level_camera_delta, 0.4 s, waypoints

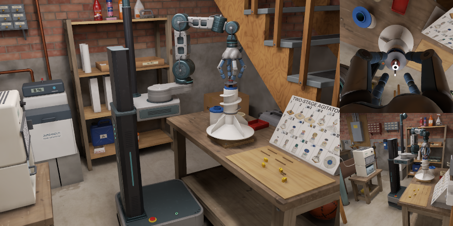R 334 328 1631, 1 100 0, 5 0 -100, 69, tips 0 -44 157, 44 0 158, 0 44 158, -44 0 157. Base. Camera 712, -1 31 95, 100 5 0

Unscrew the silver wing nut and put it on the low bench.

R498501499499505500460t500521500i479500500m500478500r519500501 B500500500
